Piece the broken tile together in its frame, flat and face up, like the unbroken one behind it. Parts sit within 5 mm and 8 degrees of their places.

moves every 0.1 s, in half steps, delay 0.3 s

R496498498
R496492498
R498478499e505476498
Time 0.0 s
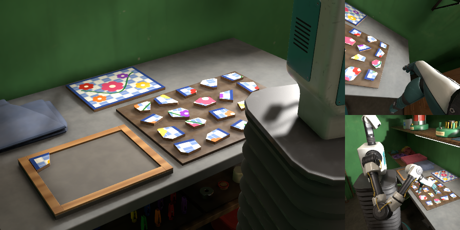C530 R607634576500600500473500596096t515488623i521606624m504606625r487607622l472604602e675623519

R498464499e506460496
R497460501e505454494
R496472498e505468494
R496488498e506484496
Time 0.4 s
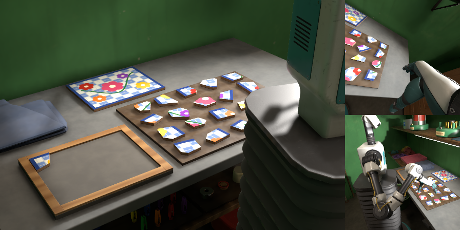C530 R608629576500600500473500596096t515488623i521606624m504606625r487607622l472604602e675620520

Re506494496
hold
hold
hold
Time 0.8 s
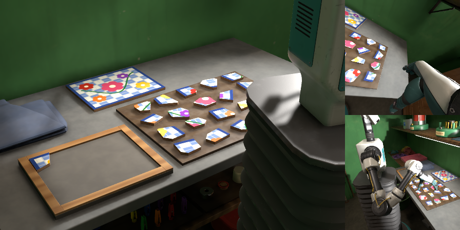C530 R607627576500600500473500596096t515488623i521606624m504606625r487607622l472604602e675616519

hold
B500501503
B499502510
B499504519
B499506529
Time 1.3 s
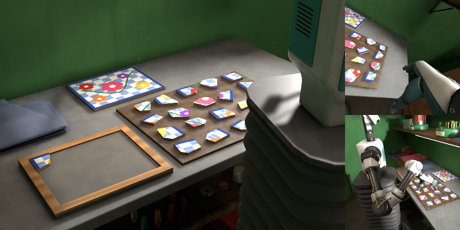C530 R607626576500600500472500596096t515488623i521606624m504606625r487607622l472604602e674616519

B498508538
B497510546
B497512553
B496513560
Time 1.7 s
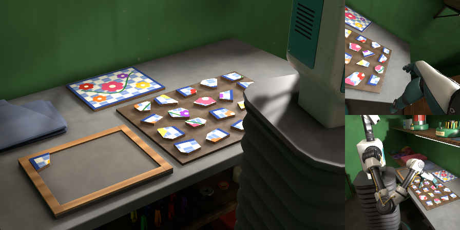C530 R596626577500600500464500593096t515488623i521606624m504606625r487607622l472604602e667617526

B496514566
B496515570
B495516574
B495517577
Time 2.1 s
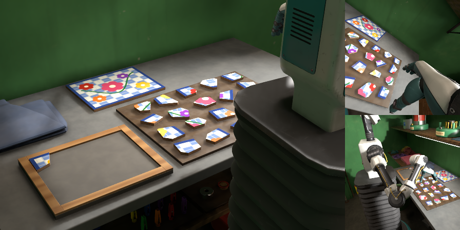C530 R571626575500600500448500585096t515488623i521606624m504606625r487607622l472604602e650617538

B495517579
B495517581
B495517580
B495517579
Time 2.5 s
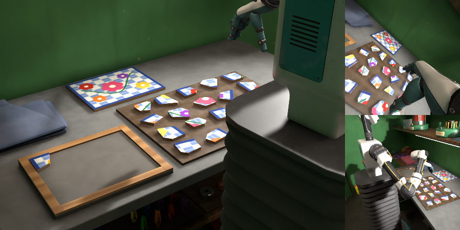C530 R536626564500600500428500569096t515488623i521606624m504606625r487607622l472604602e626616548

B495516576
B495516574
B496515567
B496513562
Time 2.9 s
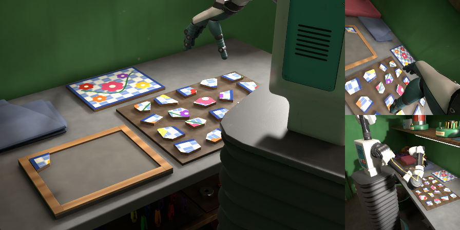C530 R508626547500600500413500550096t515488623i521606624m504606625r487607622l472604602e599616553

B496511555
B497510548
B498509541
B498507532
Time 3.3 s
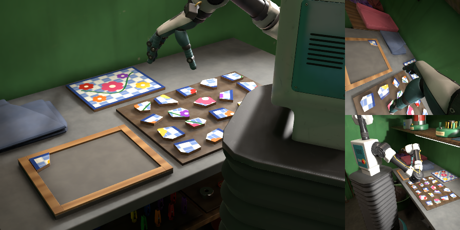C530 R492626531500600500406500535096t515488623i521606624m504606625r487607622l472604602e578616552

B499505523
B500503514
hold
hold
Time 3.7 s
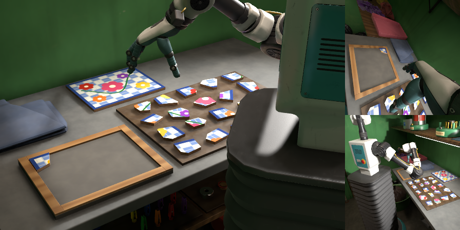C530 R483626520500600500403500525096t515488623i521606624m504606625r487607622l472604602e566616550

hold
hold
hold
hold
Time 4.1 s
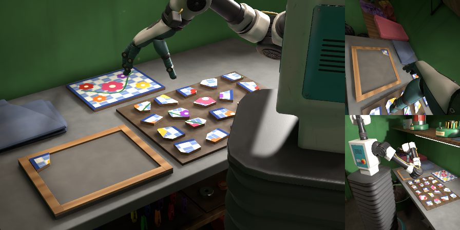C530 R482626519500600500403500524096t515488623i521606624m504606625r487607622l472604602e565616550

hold
hold
hold
hold
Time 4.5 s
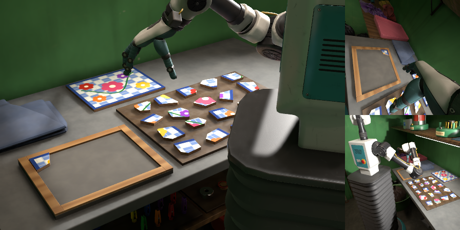C530 R482626519500600500403500524096t515488623i521606624m504606625r487607622l472604602e565616549

Ri501500500r500489501l500498501
Ri502500500m501500500r500458494l502476507
Ri502500500m502500500r502437467l506446496
Rm502500500r503449447l507439468
Rr502477457l505461455
Rl501489465
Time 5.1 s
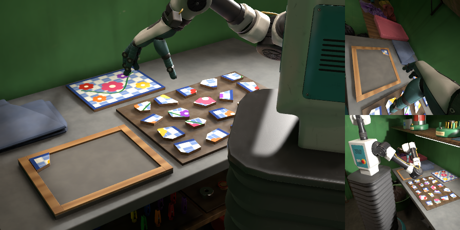C530 R482626519500600500403500524096t515488623i523605624m505606625r488550603l476562606e565616549

Rr500500496l500500486
Rr500500498l501500497
R491500490488504501500r500500498l501500498
R478506481470512504500r500500498
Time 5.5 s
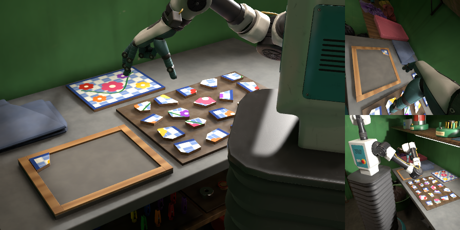C530 R482626519500600500403500524096t515488623i523606624m506606625r490539571l478538563e565616549

R464510473447522505500r500500498
R454510471429532508500r500500498l500500498
R448506475420538508500
R448500484419542505500
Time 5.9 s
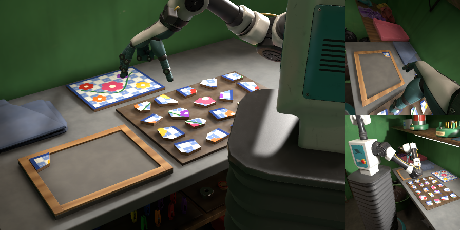C530 R478628515497598479405504532096t515488623i523606624m506606625r490539568l479538562e565618548

R449496497418546503500r500501499l500501499
R449492510420548502500
R450492524423548501500
R451494537421550500500
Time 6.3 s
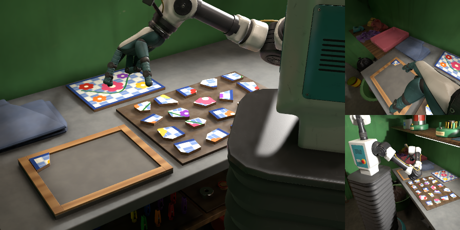C530 R467627510480570431418526550096t515488623i523606624m506606625r490539567l479539560e568620546

R455496552422552498500
R460500565425554497500
R465508579427556496500
R469514589426556498500
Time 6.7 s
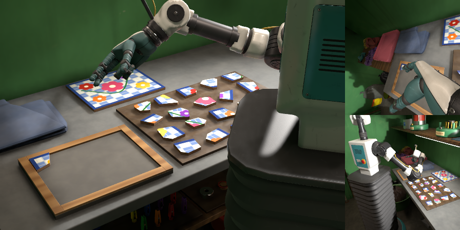C530 R454625519448520417440561552096t515488623i523606624m506606625r490540566l479539559e570622544

R479518587433552499500
R487520579444546499500
R493518560461534498500
R497514542474522499500
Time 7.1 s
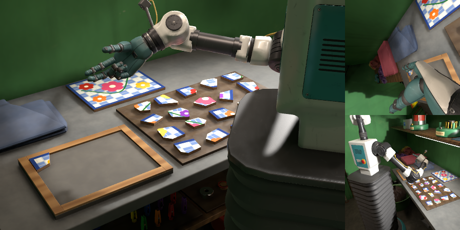C530 R447627539420484442459585533096t515488623i523606624m506606625r490540566l479539559e572624542

R499506522485512500500
hold
R501496498500502500500
hold
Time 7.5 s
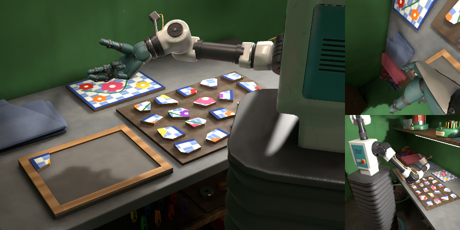C530 R446629548413476457464590524096t515488623i523606624m506606625r490540566l479539559e573625541

hold
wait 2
R498494495
hold
R500494496
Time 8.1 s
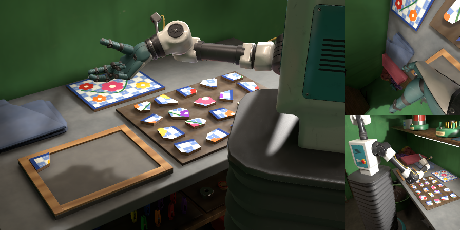C530 R446629548413476458464590524096t515488623i523606624m506606625r490540566l479539559e573625541

R500496496
hold
hold
hold
R499494497
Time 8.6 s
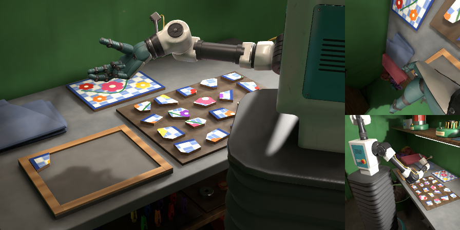C530 R446629547413476457464590524096t515488623i523606624m506606625r490540566l479539559e573625541

R499490497495504502500
R496482498486508507500
R494476499480512511500
R492468503472516514500
R492462503464520517500
R494456508456522520500
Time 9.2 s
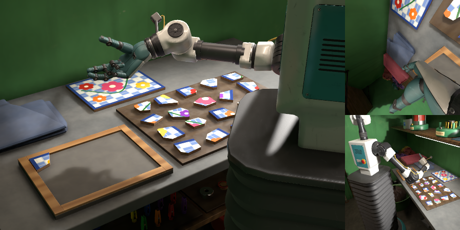C530 R445626548412471463462590519096t515488623i523606624m506606625r490540566l479539559e573626540

R498454514448526523500
R503454519441528524500
R509456524433530527500
R515460531427532531500
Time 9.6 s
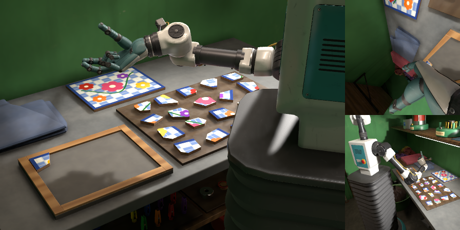C530 R444617551414450491450587497096t515488623i523606624m506606625r490540566l479539559e573629537

R523470537421532530500
R530480540415534532500
R537494540410534534500
R542508538405536536500
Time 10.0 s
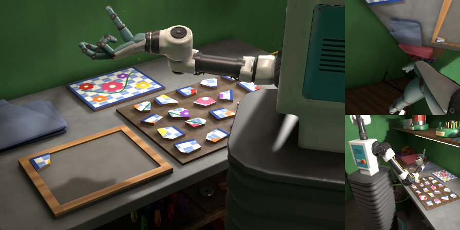C530 R448609560428442539431565469096t515488623i523606624m506606625r490540566l479539559e574633531

R546522534401536539500
R550538526401538539500
R554554517403538540500
R554564507404540538500
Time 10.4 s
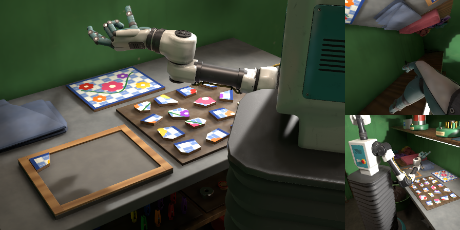C530 R456611570452466581412526459096t515488623i523606624m506606625r490540566l479539559e574638523

R555572494407540537500
R553578480410542534500
R549578469414542530500
R547576459418542527500
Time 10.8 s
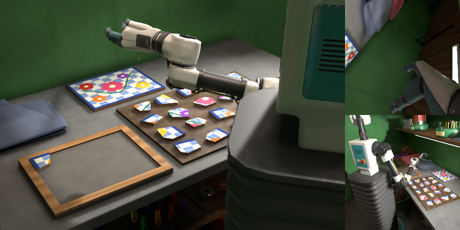C530 R469626575480522595404477485096t515488623i523606624m506606625r490540566l479539559e575642514

R544572450424542523500
R540566444430542519500
R538558440435540517500
R533550440442536512500
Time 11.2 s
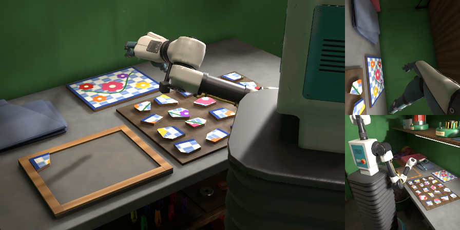C530 R480645567495572569413462532096t515488623i523606624m506606625r490540566l479539559e575645505

R528542442450532508500
R524534445456530506500
R521526452463526503500
R518518460471520502500
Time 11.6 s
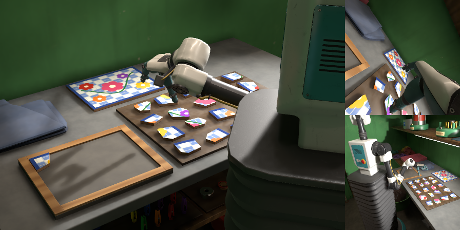C530 R488660552499596527433480572096t515488623i523606624m506606625r490540566l479539559e576646498

R515514467478514501500
R509508475485510500500
R504502486492506499500
R501498494496504498500
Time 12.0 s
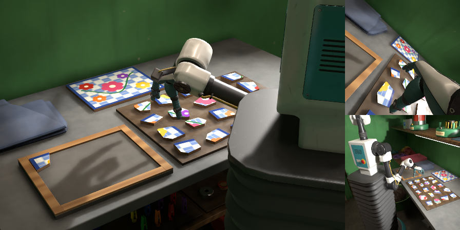C530 R492664544499600506445495583096t515488623i523606624m506606625r490540566l479539559e576646494

hold
R498498499500500500500
hold
hold
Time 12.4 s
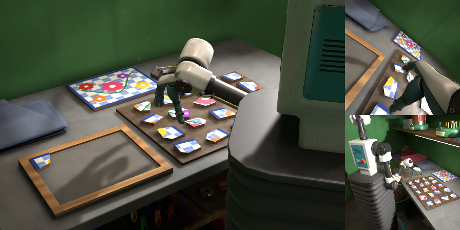C530 R494665541500600500449500586096t515488623i523606624m506606625r490540566l479539559e576647493

hold
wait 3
R499524502t500511501i500485501m500488500
R500548504500502500500
R500546504t500512501i501493500m500488500
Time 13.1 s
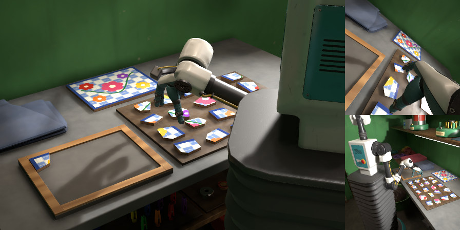C530 R493665541500600500448500586096t515488623i523606624m506606625r490540566l479539559e576647493

R501530503500502500500t500505500i501498500m500495500
R500514500t500503500i500498500m500499500
Rt500507501i500495501m500498500r500500498l500500499
Rt500503500i500499500r500500499l501500500
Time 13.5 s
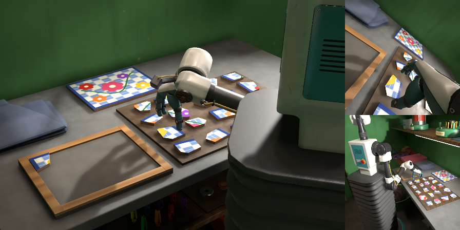C530 R494674542500600500449500586077t515501624i524593625m506593625r490540566l479539559e579646493

Rt500499500i500501500m500499500r500500501l500500501
Rt500497500r500500501l500500501
R498508499t500498500
R498528499500502500500
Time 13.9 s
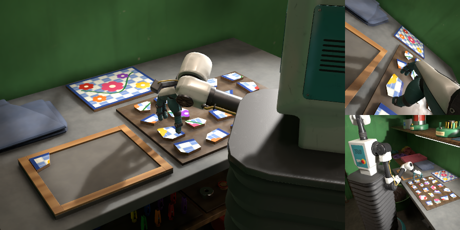C530 R494675542500600500449500586070t515505625i524589626m506591625r490540565l479539559e579646493

R499536497
R499528497
R501518498
R501512498
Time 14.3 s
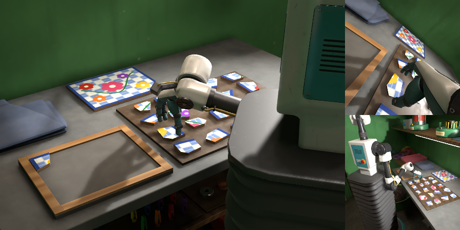C530 R494680542500600500450500587074t515503625i524591626m506591625r490540566l478539560e579646492

R498506499
R499506497500500500500
Rt500502500i500499500m500498500
Rt500507500i500497500m500496500r500500497l501500498
